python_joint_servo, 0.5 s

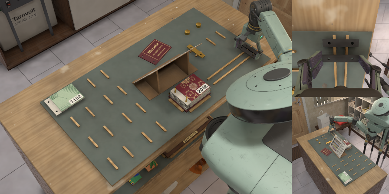R joints 103 100 -85 70 -83 98 -117, 462 -576 42, 0 -1 -100, -99 11 0, 99. Torso joints 600. Base. Camera 31 569 1198, 41 -44 -80, -74 -68 -1
arm.servo_j([1.800, 1.743, -1.486, 1.213, -1.441, 1.703, -2.035])
arm.gripper.move(0.099)
torso.move(0.600)
base.move(0.000, 0.000, 0.000)

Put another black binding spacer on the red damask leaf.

arm.servo_j([1.907, 1.798, -1.400, 1.585, -1.344, 1.729, -1.748])
arm.gripper.move(0.090)
